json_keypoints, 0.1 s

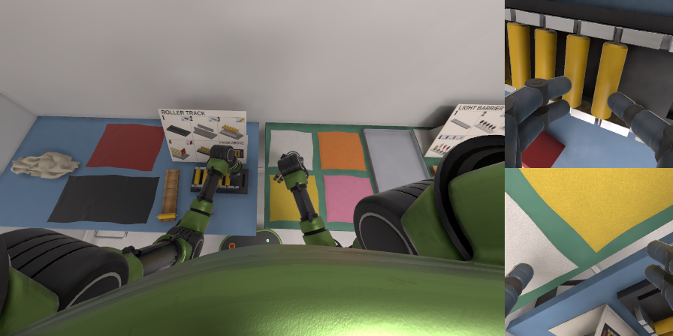R 427 -212 927, 10 10 -99, -75 67 -1, 99, tips 0 -59 145, 12 58 147, -12 57 146. L 454 69 888, 6 36 -93, -12 -92 -37, 32, tips 0 25 145, 12 -24 146, -12 -24 146. Base. Head -9 66. Camera 92 -10 1764, 40 -6 -91, -15 -99 0
{"right": {"points": [415.0, -224.4, 1045.4, 471.8, -252.2, 927.3, 382.7, -172.8, 926.1], "thumb": [0.0, -58.9, 145.4], "index": [11.5, 57.5, 146.6], "middle": [-11.5, 57.5, 146.4]}, "left": {"points": [447.4, 25.8, 999.6, 451.0, 45.4, 878.5, 457.4, 93.2, 897.5], "thumb": [0.0, 25.2, 145.4], "index": [11.5, -23.5, 146.3], "middle": [-11.5, -23.9, 146.4]}, "base": [0.0, 0.0, 0.000], "head": [-0.149, 1.149]}

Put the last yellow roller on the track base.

{"right": {"points": [415.0, -224.1, 1045.5, 472.0, -252.1, 927.4, 382.6, -172.4, 926.1], "thumb": [0.0, -59.1, 145.4], "index": [11.5, 57.9, 146.6], "middle": [-11.5, 57.8, 146.4]}, "left": {"points": [442.7, 63.7, 1007.6, 443.9, 79.7, 885.8, 441.6, 128.6, 903.4], "thumb": [0.0, 24.5, 145.7], "index": [11.5, -23.3, 146.2], "middle": [-11.5, -23.3, 146.3]}}
